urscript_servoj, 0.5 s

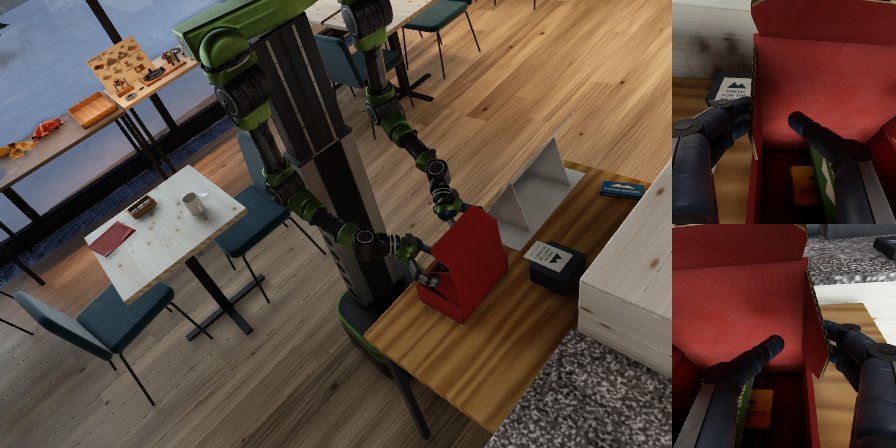R joints -9 -12 91 79 -44 13, 552 -63 1004, 91 20 -35, 22 -98 0, 31, tips 0 -8 146, 12 39 147, -12 41 147. L joints -12 -19 96 79 -27 18, 530 112 1003, 93 4 -36, 5 -100 0, 32, tips 0 13 145, 12 -36 147, -12 -39 147. Torso joints 820. Base. Camera 1295 -564 2102, -70 25 -66, 56 77 -30
servoj([-0.1533, -0.2131, 1.5868, 1.3761, -0.7752, 0.2353]) # right
rq_move(192) # right
set_thumb([0.000, -0.008, 0.146]) # right
set_index([0.012, 0.039, 0.147]) # right
set_middle([-0.012, 0.041, 0.147]) # right
servoj([-0.2015, -0.3249, 1.6786, 1.3837, -0.4724, 0.3109]) # left
rq_move(189) # left
set_thumb([0.000, 0.013, 0.145]) # left
set_index([0.012, -0.036, 0.147]) # left
set_middle([-0.012, -0.039, 0.147]) # left
set_torso([0.820])
set_base([0.000, 0.000, 0.0000])

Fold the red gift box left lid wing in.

servoj([-0.0624, -0.1978, 1.5788, 1.3683, -0.8003, 0.2420]) # right
rq_move(252) # right
set_thumb([0.000, 0.007, 0.138]) # right
set_index([0.012, 0.025, 0.144]) # right
set_middle([-0.012, 0.026, 0.145]) # right
servoj([-0.0950, -0.3299, 1.6878, 1.3802, -0.5058, 0.3086]) # left
rq_move(212) # left
set_thumb([0.000, 0.003, 0.142]) # left
set_index([0.012, -0.029, 0.145]) # left
set_middle([-0.012, -0.033, 0.146]) # left
set_base([0.000, 0.000, -0.0002])
